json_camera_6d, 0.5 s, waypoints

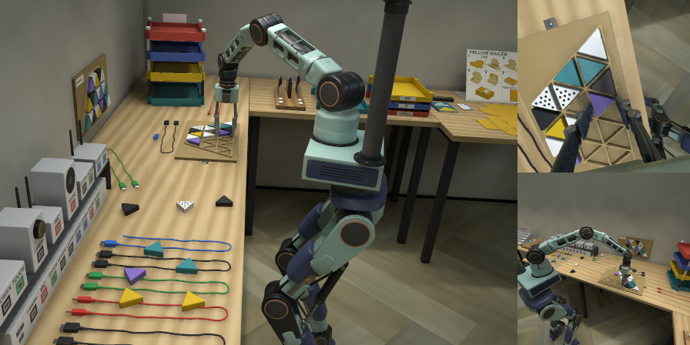R -139 -182 2091, -7 90 42, 100 6 3, 52. Base. Camera 788, 7 -90 -43
{"arm": {"position": [-0.139, -0.182, 2.091], "rotation": [-0.002, -0.424, 0.906, 0.998, 0.058, 0.029], "gripper": 0.052}, "base": [0.000, 0.000, 0.000]}

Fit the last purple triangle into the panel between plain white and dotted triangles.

{"arm": {"position": [-0.150, -0.177, 2.006], "rotation": [-0.037, -0.427, 0.903, 0.998, 0.035, 0.057], "gripper": 0.064}, "base": [0.000, 0.000, 0.000]}
